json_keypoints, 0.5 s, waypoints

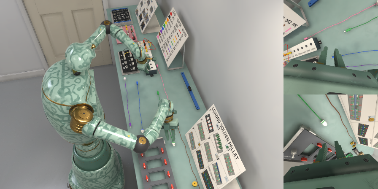R 523 -241 106, 6 -46 -88, 87 -40 27, 26. L 495 305 172, 30 18 -94, -54 -78 -32, 22. Base. Camera 259 -1106 1448, 9 68 -73, 98 -18 -5
{"right": {"points": [516.6, -185.7, 211.9, 503.4, -232.0, 99.6, 543.6, -250.6, 112.0]}, "left": {"points": [459.5, 283.5, 285.0, 483.5, 288.8, 165.7, 506.3, 321.4, 179.2]}, "base": [0.0, 0.0, 0.000]}

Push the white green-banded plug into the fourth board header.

{"right": {"points": [549.7, -96.5, 116.3, 526.9, -184.8, 34.9, 572.9, -184.8, 35.1]}, "left": {"points": [459.6, 283.7, 285.0, 483.6, 288.9, 165.7, 506.5, 321.5, 179.1]}, "base": [0.0, -0.1, 0.000]}
